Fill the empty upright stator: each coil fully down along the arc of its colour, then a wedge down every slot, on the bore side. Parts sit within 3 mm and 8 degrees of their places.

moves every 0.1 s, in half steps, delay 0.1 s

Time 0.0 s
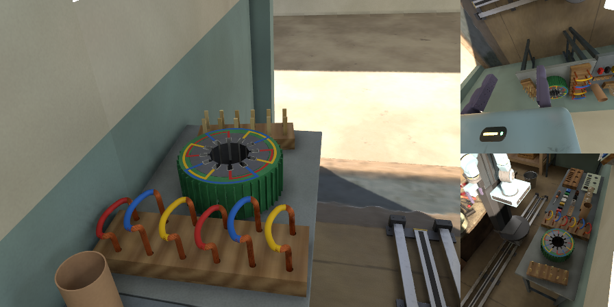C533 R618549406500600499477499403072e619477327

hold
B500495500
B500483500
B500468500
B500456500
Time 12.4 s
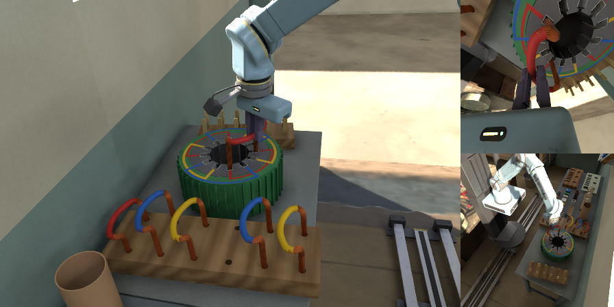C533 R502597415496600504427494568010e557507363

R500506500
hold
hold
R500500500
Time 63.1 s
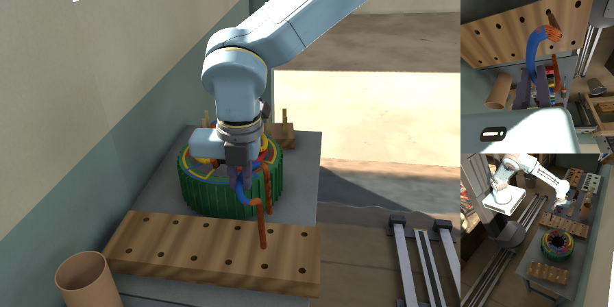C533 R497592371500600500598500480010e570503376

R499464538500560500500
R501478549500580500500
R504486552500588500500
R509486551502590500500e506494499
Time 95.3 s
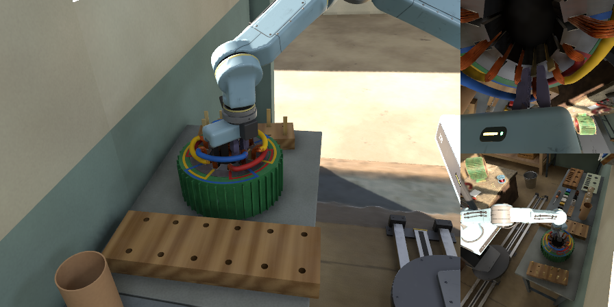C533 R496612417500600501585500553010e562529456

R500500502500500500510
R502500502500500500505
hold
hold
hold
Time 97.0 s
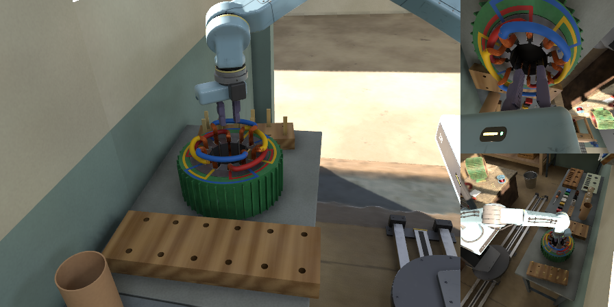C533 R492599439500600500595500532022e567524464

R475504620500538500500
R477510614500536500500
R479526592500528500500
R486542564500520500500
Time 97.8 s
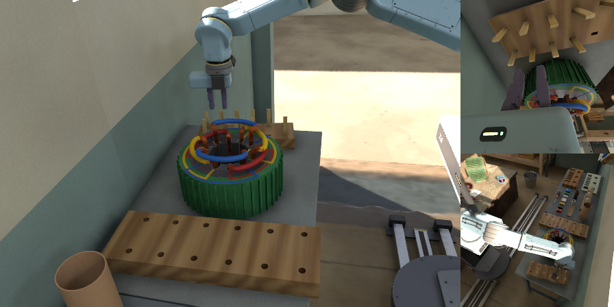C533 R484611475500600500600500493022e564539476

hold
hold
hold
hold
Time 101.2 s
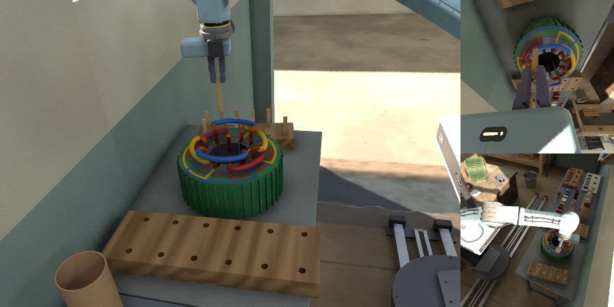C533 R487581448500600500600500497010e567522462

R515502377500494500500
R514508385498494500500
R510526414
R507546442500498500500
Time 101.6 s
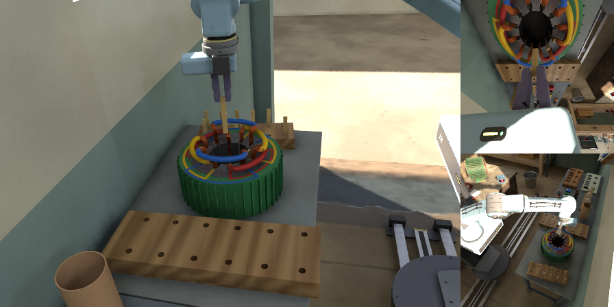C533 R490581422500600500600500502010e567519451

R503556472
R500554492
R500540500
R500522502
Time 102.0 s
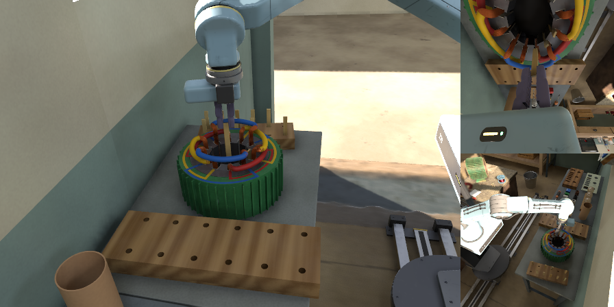C533 R491593417500600500600500502010e564523448

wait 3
R500500500
hold
hold
R500500498
R499502494500498500500
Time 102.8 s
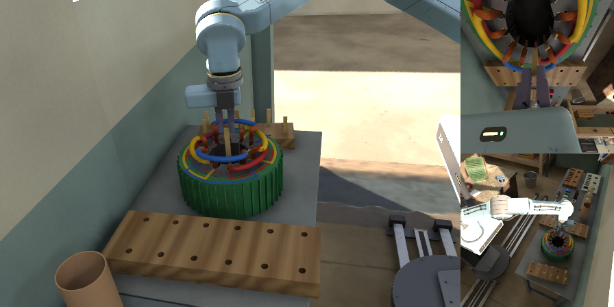C533 R491594417500600500600500502010e564524449

R500504492
R501506492502500500500
R501508494502500500500
R501508496
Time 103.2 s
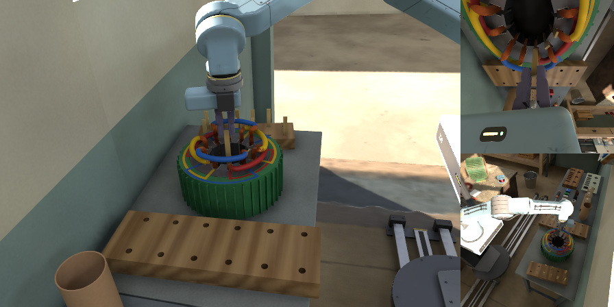C533 R491595415500600501600500503010e563524448

R500510498
R500508500
R498508500
R500506500
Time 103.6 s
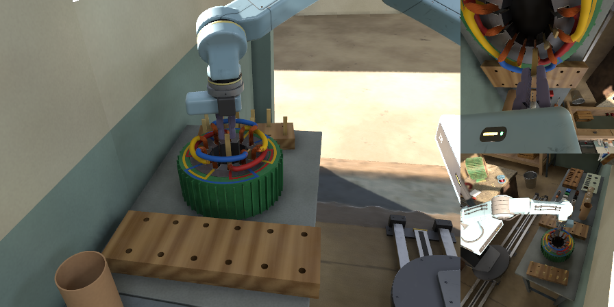C533 R491597415500600501600500503010e563525448

R500504500
hold
hold
R500508500
R500518500
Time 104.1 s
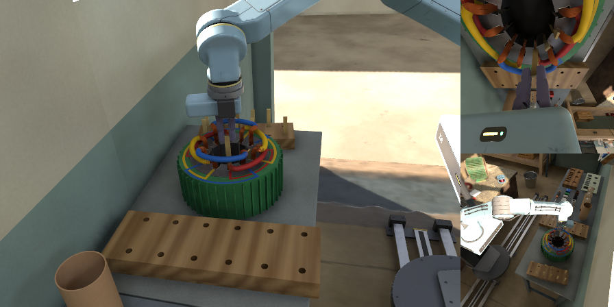C533 R491598415500600501600500503010e563525448

R500534502e492518511
R500544502
R500546502
R500538500
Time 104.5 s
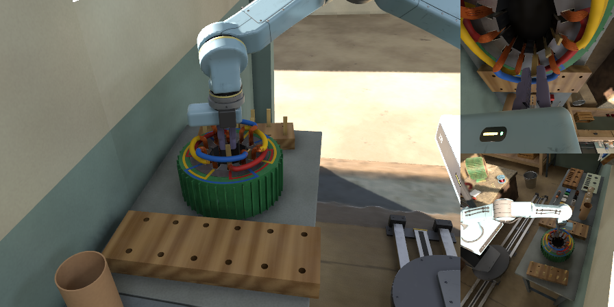C533 R491605415500600501600500503010e561528449

R500528500
R500520502
R500512500
R500508500
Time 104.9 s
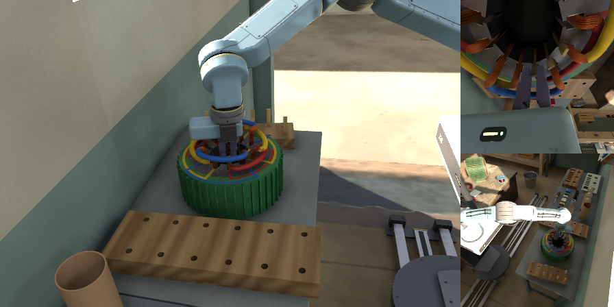C533 R491611415500600501600500503010e559531450

hold
hold
R500502500500500500510
R502502500500500500505
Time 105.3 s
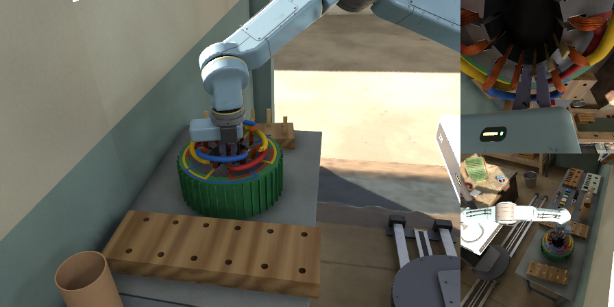C533 R491612415500600501600500503010e559532450

hold
hold
R500498500
hold
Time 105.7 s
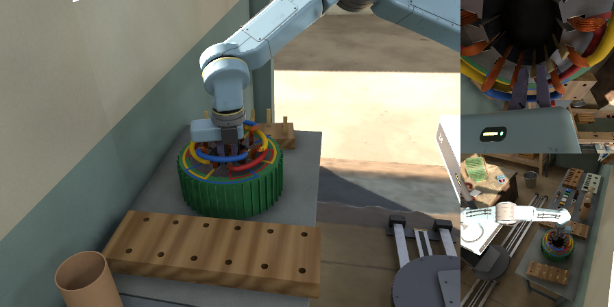C533 R491613415500600501600500503015e559532450

hold
hold
R500484500
R500466500
R499448504
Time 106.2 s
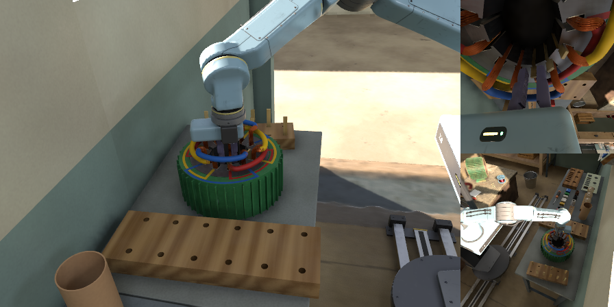C533 R491611415500600501600500503015e560531450

R499442514500500500507
R497456546500502500500
R495476579
R492492608500504498500
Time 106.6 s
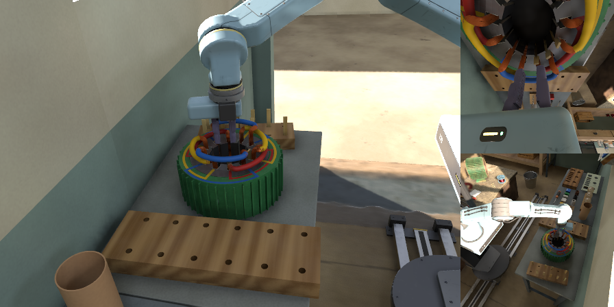C533 R491600419500600501600500503022e563526451

R491498621500506500500e512508565
R492504629498506500500
R492504629498506500500
R490502628500506500500
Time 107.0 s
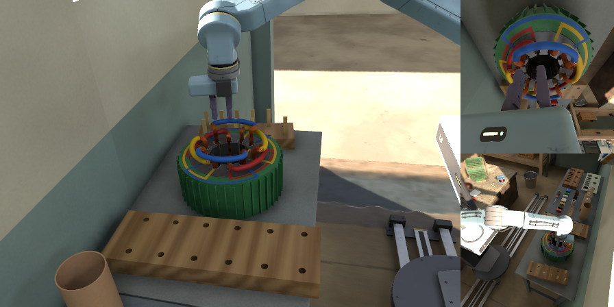C533 R489600445500600500600500499022e566527464

R490504626500506500500
R491508622500506500500
R493514615500504500500
R494532586500502500500
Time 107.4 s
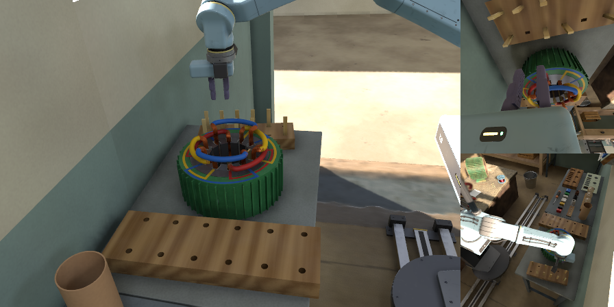C533 R486600472500600500600500495022e567532475

R495548558500502500500
R497550528
R498540510
R500526502
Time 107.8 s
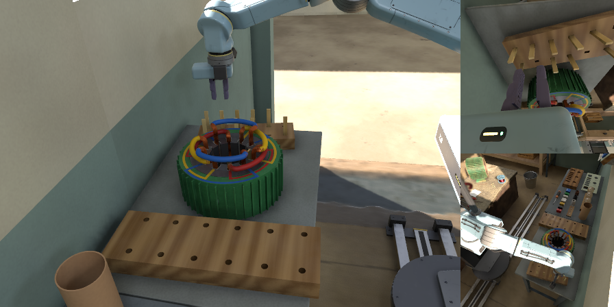C533 R485609486500600500600500493022e565540480

R500514500
hold
hold
hold
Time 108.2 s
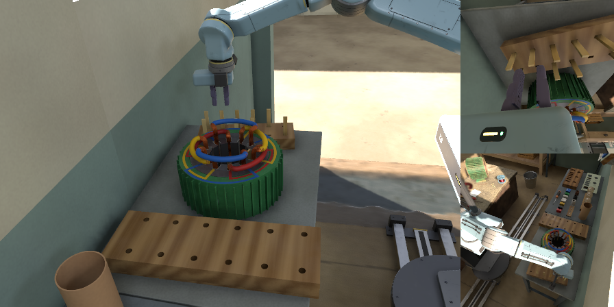C533 R485613486500600500600500493022e565542480

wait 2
R500508502500502500500
R498518502e499514508
R496528501
R496530501502500500500
R494522501
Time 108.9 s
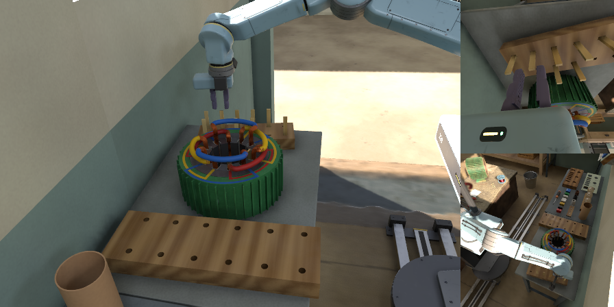C533 R485616487500600500600500492022e564544481

R494512501
hold
hold
R500500500500500500478
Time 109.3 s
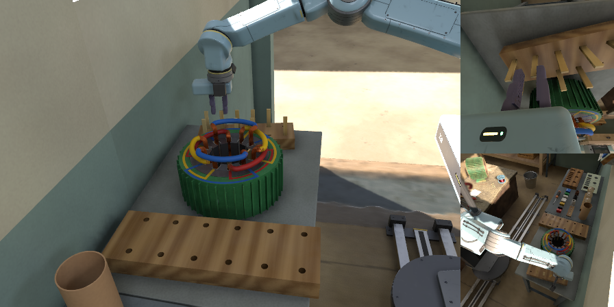C533 R484620487500600501600500492022e563547481

R500500500
hold
hold
hold
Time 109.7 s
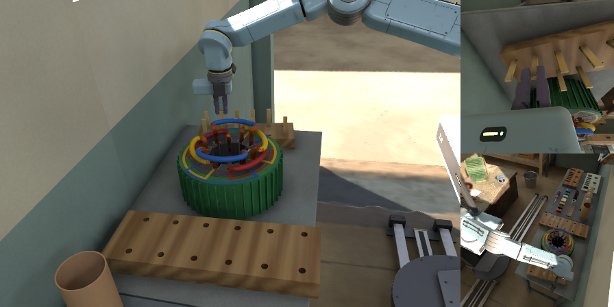C533 R484620487500600501600500492010e563547481

hold
hold
hold
R500484500
R500464500
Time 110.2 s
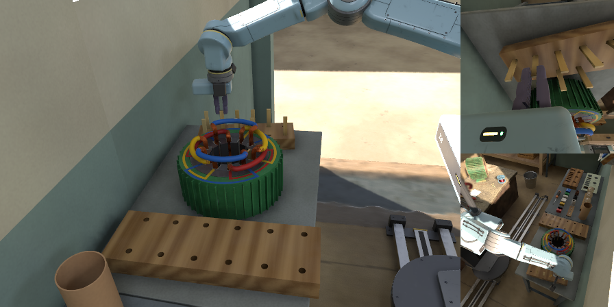C533 R484620487500600501600500492010e563547481

R500440498
R500422498
R502406490500502500500
R502402476500504500500
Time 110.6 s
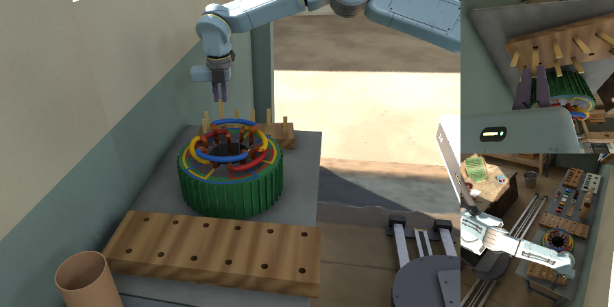C533 R484608487500600501600500492010e564541479

R500416445500510500500
R500434414500516500500
R502446393500518500500e505458454
R502450384498518500500e503464452
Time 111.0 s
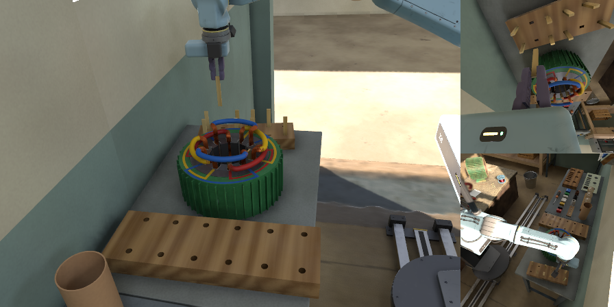C533 R484589475500600501599500485010e566530471

R501460378498520500500e498470445
R501476374500522500500
R502490372500522500500
R501498374498522500500
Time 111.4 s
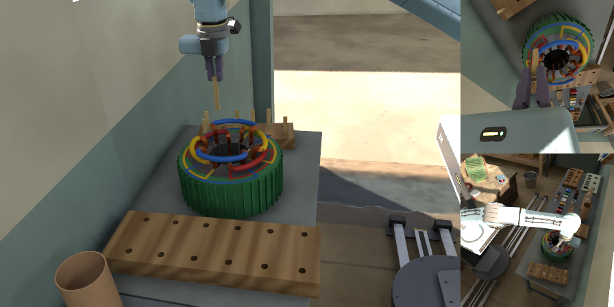C533 R485581449500600501595501470010e566523460

R500504382498520500500
R500512394500518500500
R500532425500514500500
R500550459
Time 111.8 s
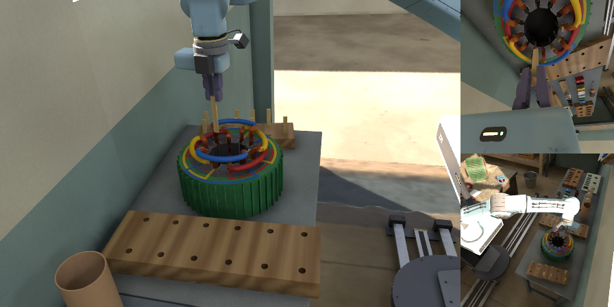C533 R485581423500600500590500456010e564523446

R499554486498502500500
R499550494
R500532500e494514511
R500516502
